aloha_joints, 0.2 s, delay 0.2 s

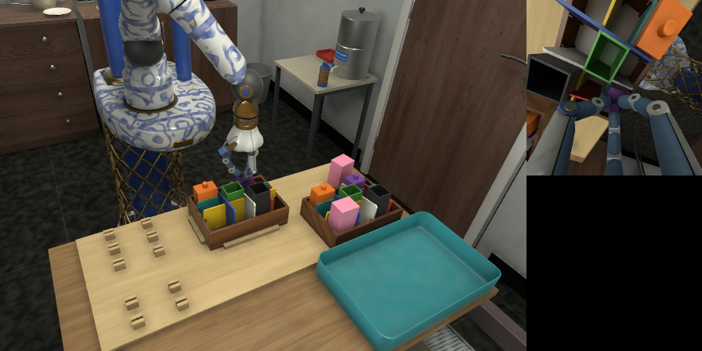R joints 17 38 45 122 -44 39 -120, 419 136 126, -1 0 -100, -100 2 1, 13, tips 0 -14 144, 13 7 145, -13 8 145. Torso joints 585. Base. Camera 1154 -259 758, -67 42 -61, 49 87 6
[0.291, 0.664, 0.784, 2.122, -0.768, 0.674, -2.097, 0.09, 0.000, -0.014, 0.144, 0.013, 0.007, 0.145, -0.013, 0.008, 0.145, 0.585, 0.000, 0.000, 0.000]

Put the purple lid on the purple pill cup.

[0.315, 0.639, 0.815, 2.121, -0.737, 0.699, -2.122, 0.57, 0.000, -0.043, 0.147, 0.047, 0.027, 0.145, -0.048, 0.028, 0.145, 0.585, 0.000, 0.000, 0.000]
